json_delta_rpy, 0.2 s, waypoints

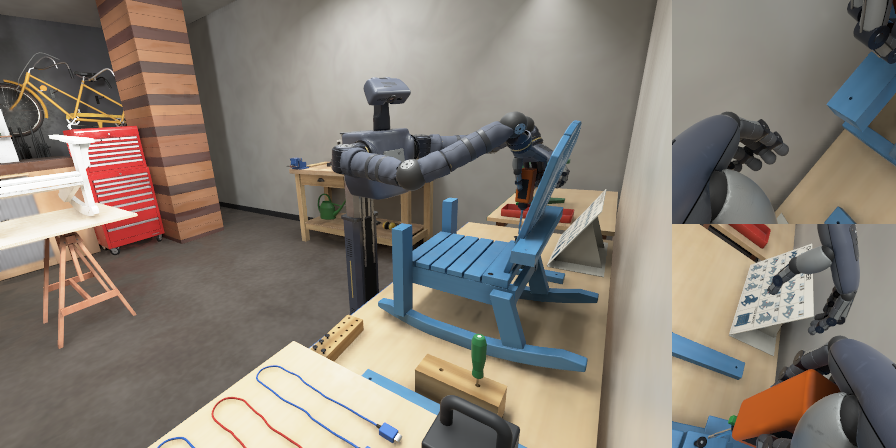R 602 65 423, 6 3 -100, 7 100 3, 37, tips 17 21 124, 22 72 126, 4 75 126, -14 65 121, -27 68 109. L 599 242 398, 0 0 -100, -99 13 0, 73, tips 15 -3 124, 21 -91 126, 4 -91 125, -13 -91 121, -28 -93 108. Base. Camera 1036 -1052 664, -75 59 -30, 63 77 -7

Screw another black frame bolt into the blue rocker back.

{"right": {"position": {"x": -9.7, "y": -10.1, "z": -4.0}, "rotation": {"roll": 1.2, "pitch": -1.4, "yaw": 0.0}, "grip": 0.23, "thumb": {"thumb_x": 2.0, "thumb_y": 32.0, "thumb_z": -10.1}, "index": {"index_x": -1.7, "index_y": -16.6, "index_z": -4.5}, "middle": {"middle_x": 0.1, "middle_y": -14.7, "middle_z": -4.7}, "ring": {"ring_x": -0.2, "ring_y": -0.4, "ring_z": -0.6}, "little": {"little_x": 0.1, "little_y": -0.1, "little_z": 0.0}}, "left": {"position": {"x": -0.7, "y": 0.4, "z": 0.1}, "rotation": {"roll": 0.1, "pitch": -0.3, "yaw": 0.0}, "grip": 0.77, "thumb": {"thumb_x": 0.1, "thumb_y": 0.7, "thumb_z": 0.4}, "index": {"index_x": -0.1, "index_y": -0.2, "index_z": 0.2}, "middle": {"middle_x": 0.0, "middle_y": -0.3, "middle_z": 0.2}, "ring": {"ring_x": 0.0, "ring_y": -0.7, "ring_z": -0.4}, "little": {"little_x": 0.0, "little_y": -0.1, "little_z": 0.2}}, "base": {"forward": 0.0, "left": 0.0, "turn_left": -0.1}}
